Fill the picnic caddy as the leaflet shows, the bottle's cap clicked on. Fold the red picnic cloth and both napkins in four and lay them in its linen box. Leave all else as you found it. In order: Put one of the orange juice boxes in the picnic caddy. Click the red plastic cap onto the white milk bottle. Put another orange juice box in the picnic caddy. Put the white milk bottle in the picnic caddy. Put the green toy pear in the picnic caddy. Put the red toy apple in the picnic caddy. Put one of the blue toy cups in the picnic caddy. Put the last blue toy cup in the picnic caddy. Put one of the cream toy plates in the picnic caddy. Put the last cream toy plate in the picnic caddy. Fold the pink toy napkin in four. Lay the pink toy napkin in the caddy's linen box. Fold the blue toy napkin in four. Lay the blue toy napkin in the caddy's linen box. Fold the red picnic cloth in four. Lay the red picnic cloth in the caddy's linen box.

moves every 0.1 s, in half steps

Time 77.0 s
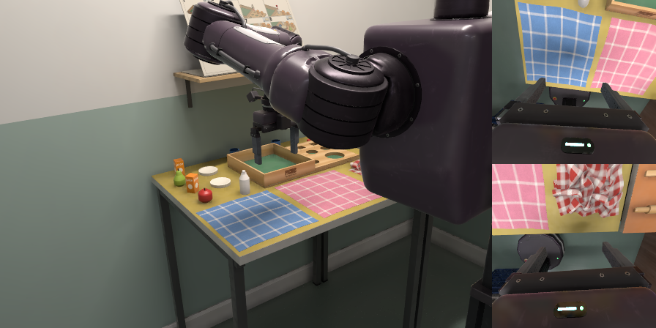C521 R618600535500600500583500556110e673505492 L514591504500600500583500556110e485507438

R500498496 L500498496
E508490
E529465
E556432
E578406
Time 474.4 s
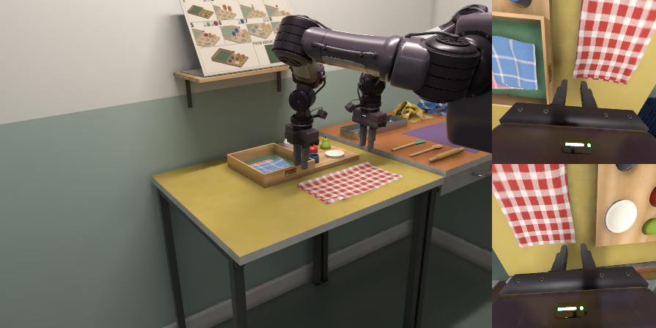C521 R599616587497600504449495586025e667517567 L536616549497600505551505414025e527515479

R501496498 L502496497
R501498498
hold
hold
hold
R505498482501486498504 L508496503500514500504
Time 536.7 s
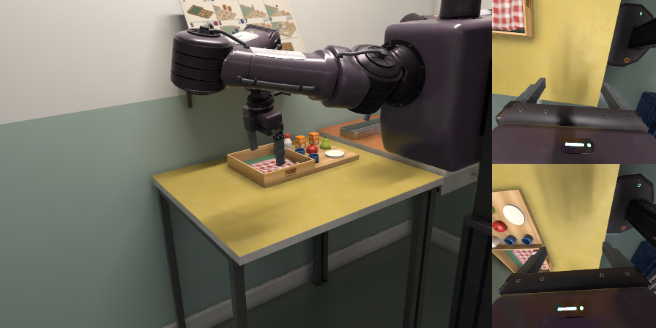C521 R599588555474596494551508414110e691513552 L508588500508599515552509415110e480517420

done
